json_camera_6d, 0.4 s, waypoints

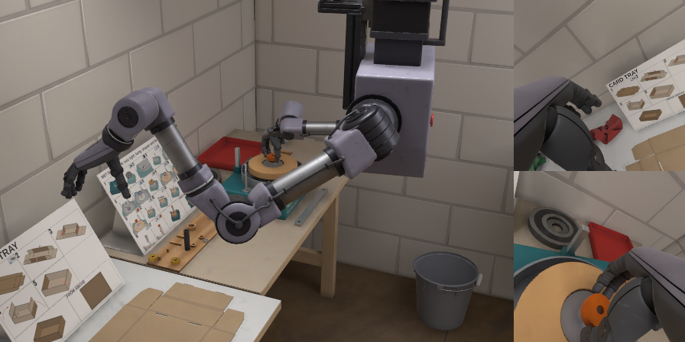R 55 -54 2517, 2 90 44, -52 -36 77, 44, tips 14 17 124, 23 76 125, 5 76 125, -12 42 60, -27 38 56. L -337 43 1493, 1 90 43, 97 9 -22, 96, tips 15 12 123, 26 -105 124, 5 -106 125, -16 -106 122, -40 -102 103. Base. Camera 1202, -1 -90 -43
{"right": {"position": [0.055, -0.054, 2.517], "rotation": [-0.852, 0.245, -0.462, -0.523, -0.363, 0.771], "gripper": 0.044, "thumb": [0.014, 0.017, 0.124], "index": [0.023, 0.076, 0.125], "middle": [0.005, 0.076, 0.125], "ring": [-0.012, 0.042, 0.060], "little": [-0.027, 0.038, 0.056]}, "left": {"position": [-0.337, 0.043, 1.493], "rotation": [0.235, -0.421, 0.876, 0.972, 0.090, -0.217], "gripper": 0.096, "thumb": [0.015, 0.012, 0.123], "index": [0.026, -0.105, 0.124], "middle": [0.005, -0.106, 0.125], "ring": [-0.016, -0.106, 0.122], "little": [-0.040, -0.102, 0.103]}, "base": [0.000, 0.000, 0.000]}

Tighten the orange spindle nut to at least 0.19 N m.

{"right": {"position": [0.056, -0.053, 2.516], "rotation": [-0.262, 0.420, -0.869, -0.965, -0.100, 0.243], "gripper": 0.044, "thumb": [0.015, 0.017, 0.124], "index": [0.023, 0.076, 0.125], "middle": [0.005, 0.076, 0.125], "ring": [-0.012, 0.040, 0.066], "little": [-0.027, 0.038, 0.060]}, "left": {"position": [-0.337, 0.043, 1.493], "rotation": [0.234, -0.419, 0.877, 0.972, 0.090, -0.217], "gripper": 0.096, "thumb": [0.015, 0.012, 0.123], "index": [0.026, -0.105, 0.124], "middle": [0.005, -0.106, 0.125], "ring": [-0.016, -0.106, 0.122], "little": [-0.040, -0.102, 0.103]}, "base": [0.000, 0.000, 0.000]}
